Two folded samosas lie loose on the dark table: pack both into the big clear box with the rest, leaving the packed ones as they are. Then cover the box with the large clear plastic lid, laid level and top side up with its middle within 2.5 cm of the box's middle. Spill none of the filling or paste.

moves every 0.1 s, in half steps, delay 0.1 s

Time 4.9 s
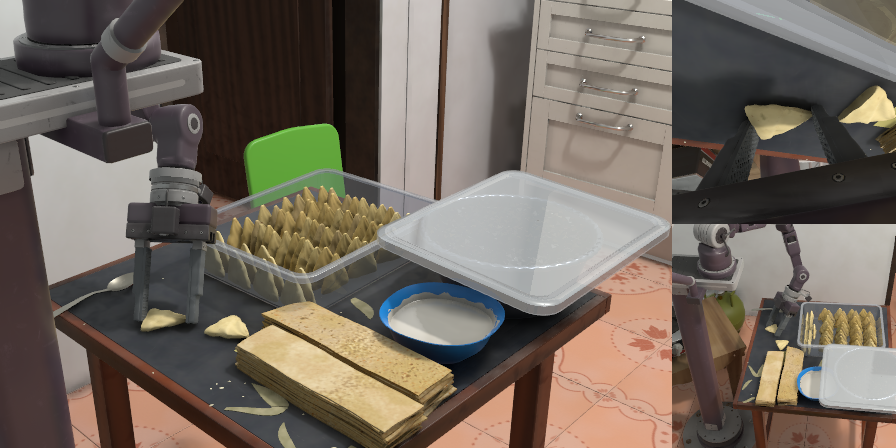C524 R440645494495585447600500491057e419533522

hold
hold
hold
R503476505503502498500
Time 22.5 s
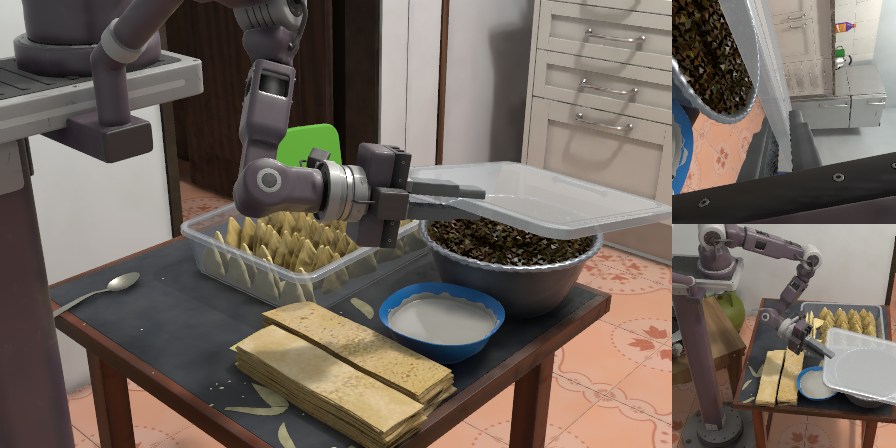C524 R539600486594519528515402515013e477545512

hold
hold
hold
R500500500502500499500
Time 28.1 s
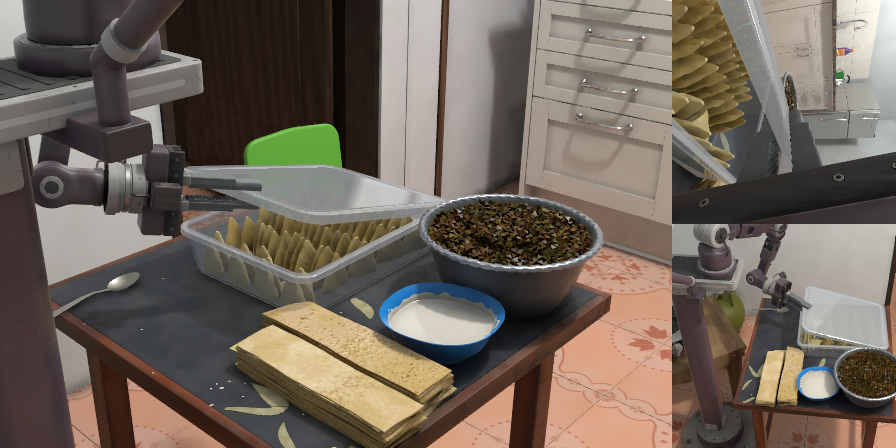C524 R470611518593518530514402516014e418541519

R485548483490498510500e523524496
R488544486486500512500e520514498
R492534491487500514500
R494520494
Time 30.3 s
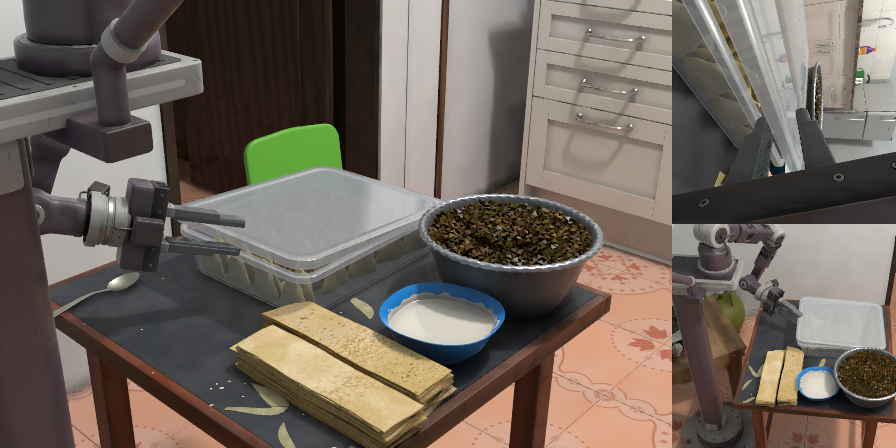C524 R464622511592526529520405522026e419551515

R479502475
R475474468498500504524
R475432468496500505500
R479398475495500503540
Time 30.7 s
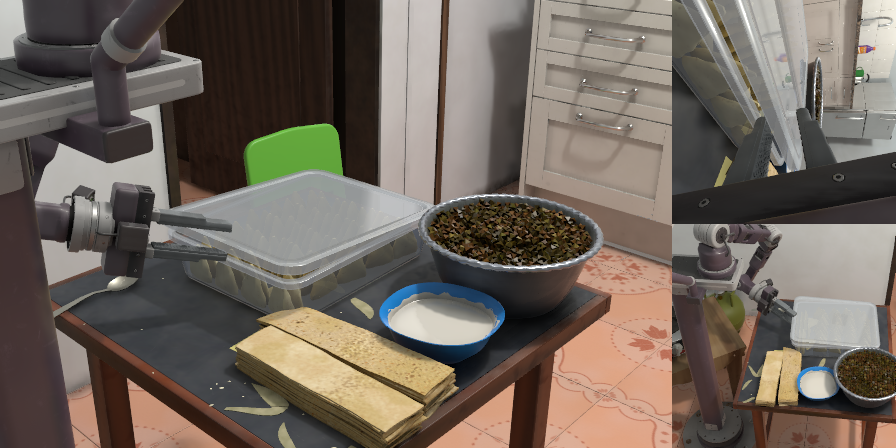C524 R459620506592527530521405523028e415551514

R483388480495502503540
R490412487498502501539e502440524
R495454496
hold
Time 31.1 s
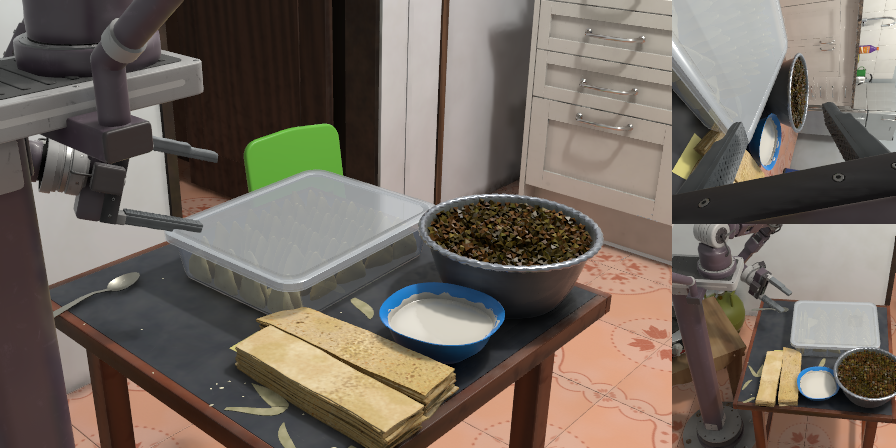C524 R456601502590531529524406525090e414536520

hold
R502500499
hold
hold
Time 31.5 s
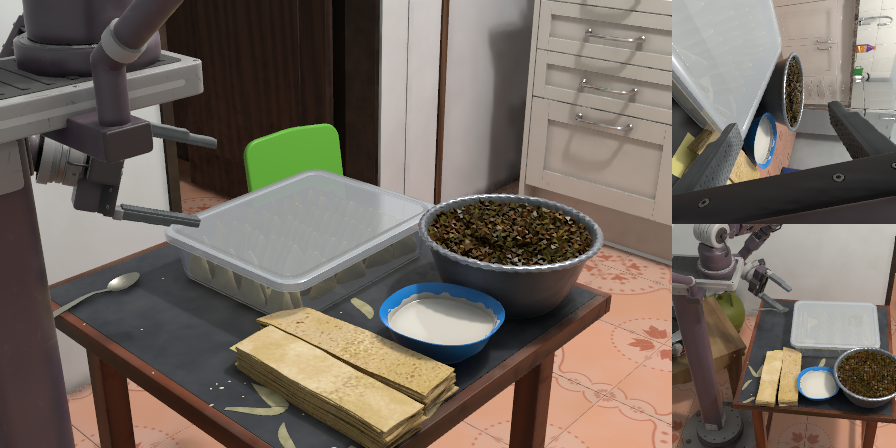C524 R456599502591530529523406525090e415535520

hold
hold
hold
hold
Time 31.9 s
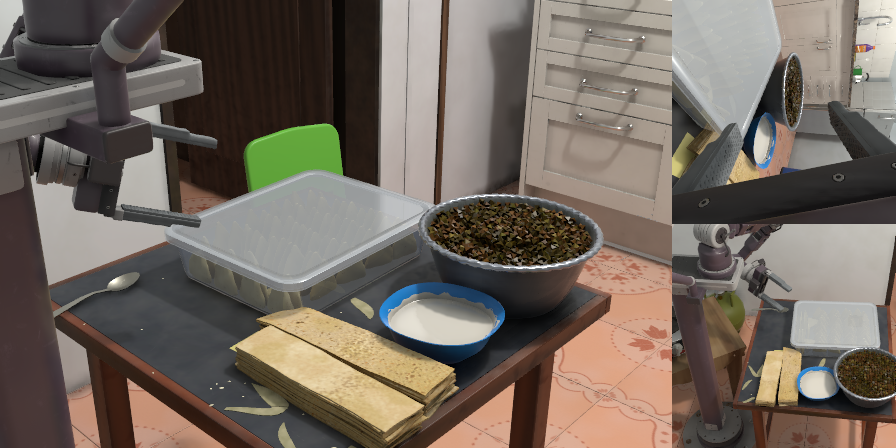C524 R456599502591530529523406525090e415535520

hold
hold
hold
hold
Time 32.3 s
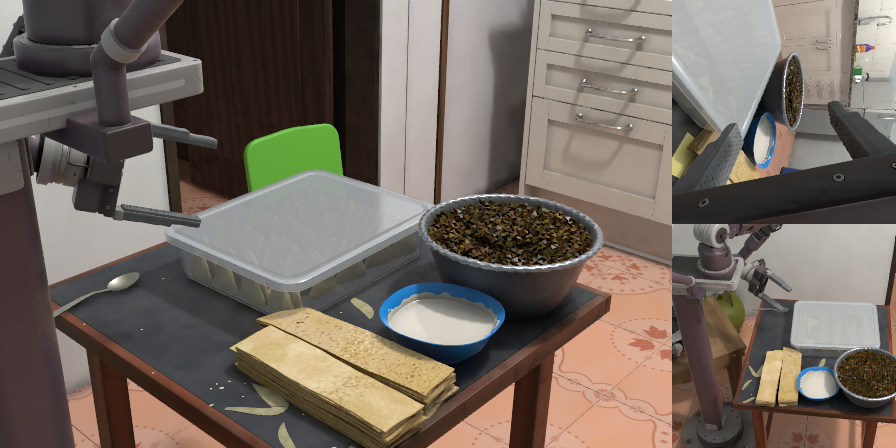C524 R456599502591530529523406525090e415535520

done
